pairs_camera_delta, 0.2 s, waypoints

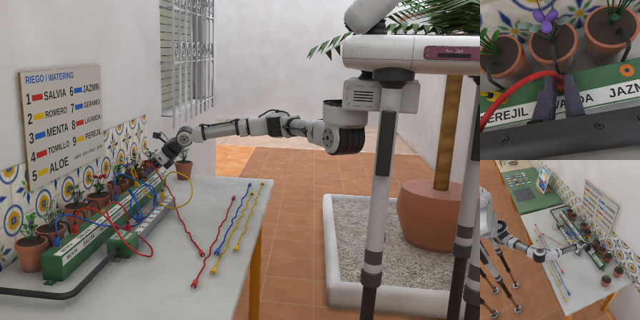R -368 52 1872, -71 64 29, 18 -23 96, 12. Base. Camera 592, 2 -97 -23

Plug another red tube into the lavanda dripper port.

position x=+0 y=+12 z=+4 rotation rx=-0.5 ry=+0.0 rz=-1.0 grip=-12 | base forward=+0 left=+0 turn_left=+0.0
